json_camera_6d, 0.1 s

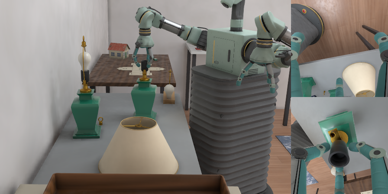R -4 -169 1882, -1 95 30, -61 -24 75, 43, tips 0 -30 146, 26 15 147, -25 14 146. L 454 -51 1451, -1 95 30, 29 29 -91, 142, tips 0 82 147, 71 -41 147, -71 -41 147. Base. Camera 1421, 1 -95 -30
{"right": {"position": [-0.004, -0.169, 1.882], "rotation": [-0.793, 0.180, -0.582, -0.610, -0.243, 0.754], "gripper": 0.043, "thumb": [0.000, -0.030, 0.146], "index": [0.026, 0.015, 0.147], "middle": [-0.025, 0.014, 0.146]}, "left": {"position": [0.454, -0.051, 1.451], "rotation": [0.958, -0.078, 0.277, 0.288, 0.290, -0.913], "gripper": 0.142, "thumb": [0.000, 0.082, 0.147], "index": [0.071, -0.041, 0.147], "middle": [-0.071, -0.041, 0.147]}, "base": [0.000, 0.000, 0.000]}

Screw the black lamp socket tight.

{"right": {"position": [-0.005, -0.169, 1.881], "rotation": [-0.316, 0.281, -0.906, -0.949, -0.098, 0.301], "gripper": 0.043, "thumb": [0.000, -0.029, 0.147], "index": [0.025, 0.015, 0.147], "middle": [-0.025, 0.014, 0.146]}, "left": {"position": [0.454, -0.051, 1.451], "rotation": [0.958, -0.078, 0.277, 0.288, 0.290, -0.913], "gripper": 0.142, "thumb": [0.000, 0.082, 0.147], "index": [0.071, -0.041, 0.147], "middle": [-0.071, -0.041, 0.147]}, "base": [0.000, 0.000, 0.000]}
